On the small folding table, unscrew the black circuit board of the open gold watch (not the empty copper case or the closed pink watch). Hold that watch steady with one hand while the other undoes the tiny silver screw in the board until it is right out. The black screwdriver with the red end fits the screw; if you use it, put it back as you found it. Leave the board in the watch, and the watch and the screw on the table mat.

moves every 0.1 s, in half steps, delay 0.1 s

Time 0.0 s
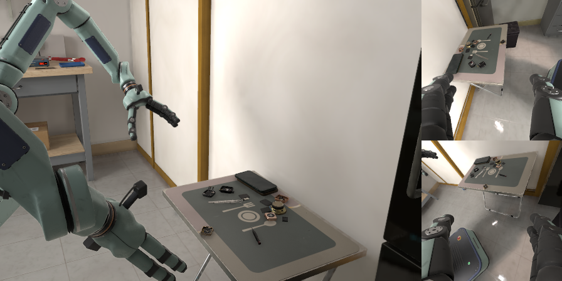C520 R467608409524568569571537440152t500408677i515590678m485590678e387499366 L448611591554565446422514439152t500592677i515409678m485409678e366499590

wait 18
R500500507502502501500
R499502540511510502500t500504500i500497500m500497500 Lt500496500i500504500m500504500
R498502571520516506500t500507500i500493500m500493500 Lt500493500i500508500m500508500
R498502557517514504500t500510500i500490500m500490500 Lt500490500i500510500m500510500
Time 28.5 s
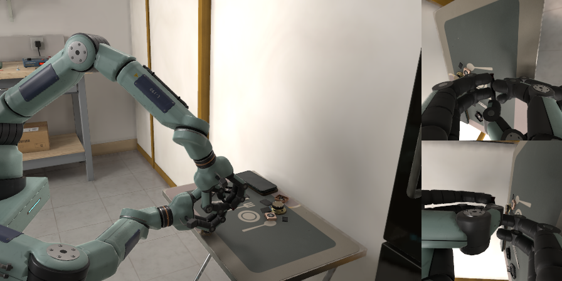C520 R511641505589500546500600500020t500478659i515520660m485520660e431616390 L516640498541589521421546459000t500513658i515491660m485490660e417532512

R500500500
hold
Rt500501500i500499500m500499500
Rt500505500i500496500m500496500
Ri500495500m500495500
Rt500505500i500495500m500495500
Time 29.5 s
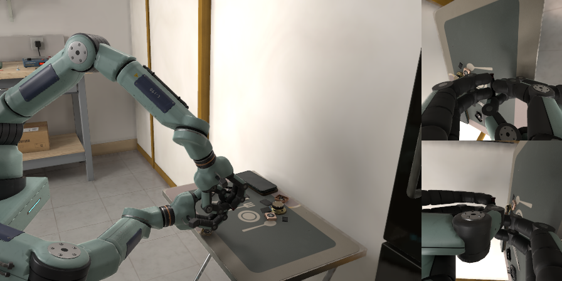C520 R512641505589500546500600500006t500484659i515513660m485513660e431615390 L516640498541589521421546459000t500513658i515491660m485490660e417533512

Rt500499499m500495500
Rt500502497i500497498m500499498
Ri500496498m500499498
Rt500504498m500499499
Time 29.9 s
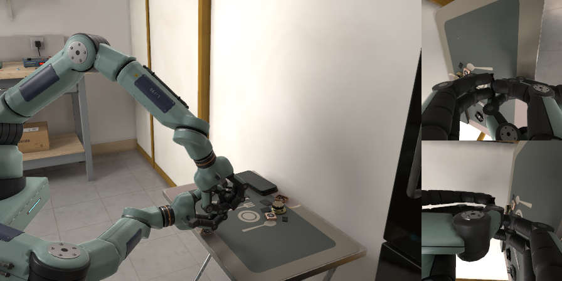C520 R512641505589500546500600500003t500485659i515512660m485509660e431615390 L516640498541589521421546459000t500513658i515491660m485490660e417532512

hold
Rt500503499
hold
Lt500491494i500508495m500508496
Lt500496498i500503499m500503499
Lt500501500i500499500m500499500
hold
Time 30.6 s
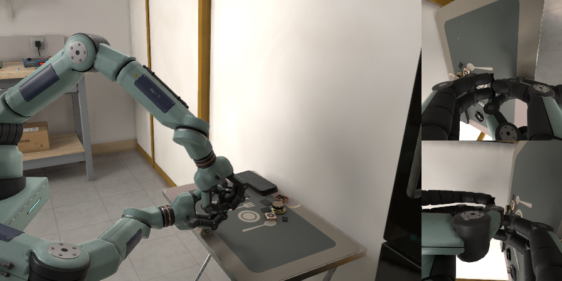C520 R512641505589500546500600500002t500486658i515512660m485510660e431615390 L516640498541589521421546459000t500513659i515491660m485490660e417532512

Lt500501500i500499500m500499500
Lt500501500i500499500m500499500
Lt500503500i500497500m500497500
Ri500497499m500498499 Lt500506500i500493500m500493500
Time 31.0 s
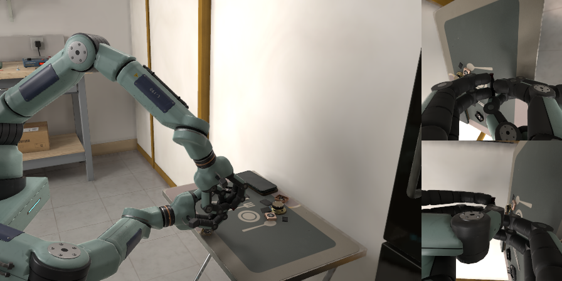C520 R512641505589500546500600500001t500487658i515511660m485510660e431615390 L516640498541589521421546459003t500514659i515489661m485489660e417532512

Lt500509500i500490500m500489500
Ri500497499 Lt500506500m500492500
Rt500503499m500497498
Ri500496499m500496498
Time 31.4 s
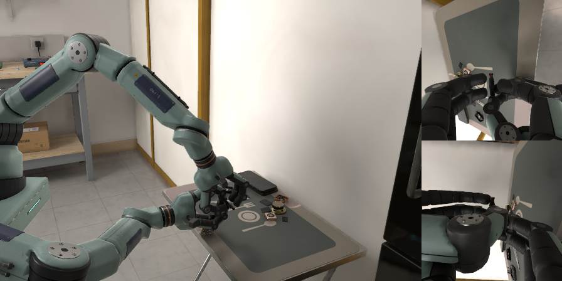C520 R512641505589500546500600500001t500487658i515511660m485510660e431615390 L516640498541589521421546459020t500522659i515481661m485479660e417532512

Rt500504498i500496498
Rt500505498m500495498
Ri500495498
Rt500506497m500495497
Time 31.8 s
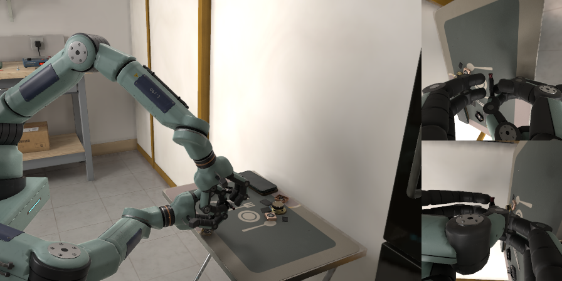C520 R512641505589500546500600500001t500487658i515510660m485509660e431615390 L516640498541589521421546459022t500523659i515479661m485478660e417532512

hold
Rt500507496i500494497m500493496
hold
L500498500
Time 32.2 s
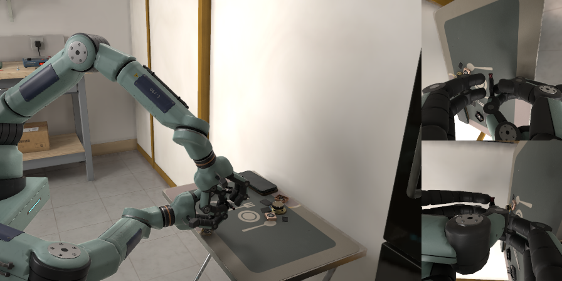C520 R512641505589500546500600500000t500487659i515510660m485509660e431615390 L516640498541589521421546459022t500523659i515479661m485478660e417532512

Rt500509495i500493496m500492495 L500488500
L502474501
L503456499499500502500
Rt500510495i500491496m500491495 L504442501497500505500
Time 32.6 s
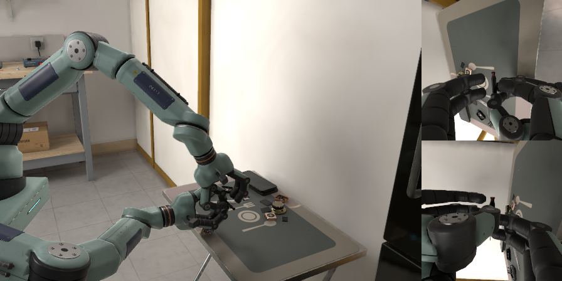C520 R512641505589500546500600500000t500487659i515510660m485509660e431615390 L516637498541589521421546459022t500523659i515479661m485478660e416531512

L507424504495500511500
L509412508493500517500
L498420525489500519500
R500500500498500499500 L479438546487500523500
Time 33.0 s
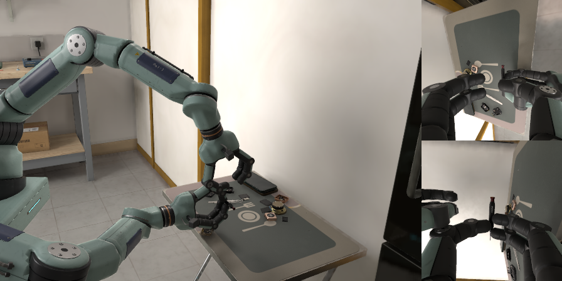C520 R512641505589500546500600500000t500487659i515510661m485509660e431615390 L517620499533593517417537458022t500523659i515479661m485478660e415529517

R500502500487500494500 L463460566489500524500
R500502500475500488500 L454476575489500524500
R500504500468500483500 L464490553492500516500
R500504500466500482500e512462515
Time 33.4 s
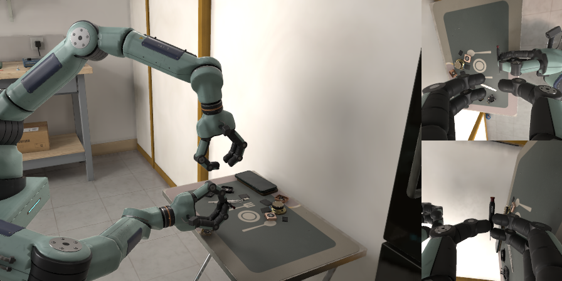C520 R512641505589500546505600491000t500487659i515510661m485509660e432613391 L510613511519598509413521456022t500523659i515479661m485478660e413526528

R501506498466500482500 L496502502
R500504500466500482500
R500504500465500484500
R500504500465500484500
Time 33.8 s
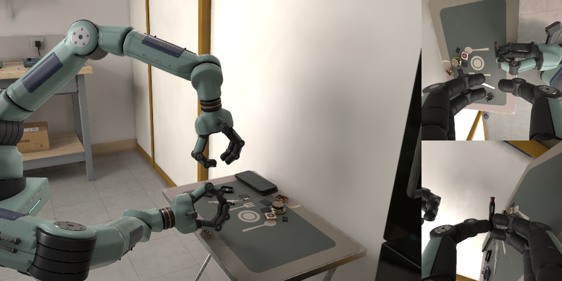C520 R512642505589500546519591464000t500487659i515510661m485509660e434606394 L508613514516598508412518455022t500523659i515479661m485478660e412526531

R500504500466500482500
R500504500466500482500
R501506498465502484500 L501500498
R500504500465500484500t500510494i500491495m500490494
